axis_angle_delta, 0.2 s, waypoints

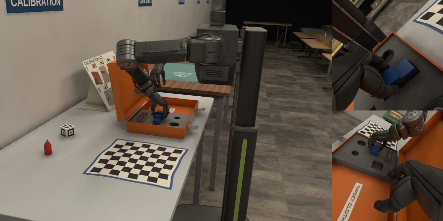R 319 -242 955, -24 8 -97, 31 95 0, 48, tips 13 9 104, 18 70 105, 4 70 105, -10 70 102, -24 72 92. L 286 16 864, 1 2 -100, 99 -15 1, 26, tips 13 -19 105, 19 -57 105, 3 -57 105, -11 -56 103, -23 -55 91. Base. Camera 62 1466 1402, 12 -94 -32, -99 -14 4

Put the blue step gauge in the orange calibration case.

right position: 0.0 0.0 0.0; rotation: -0.70 -0.57 0.43 0.2; thumb: 0.0 0.0 0.0; index: 0.0 -0.1 0.0; middle: 0.0 0.0 0.0; ring: 0.0 0.0 0.0; little: 0.0 -0.1 0.0
left position: 0.0 0.0 -0.8; rotation: -0.74 -0.67 0.11 0.7; gripper: 2.7; thumb: 0.0 0.0 0.0; index: 0.0 -0.1 0.0; middle: 0.0 -0.2 0.0; ring: 0.0 -0.2 0.0; little: 0.0 -0.2 0.0
base: 0.0 -0.1 0.1
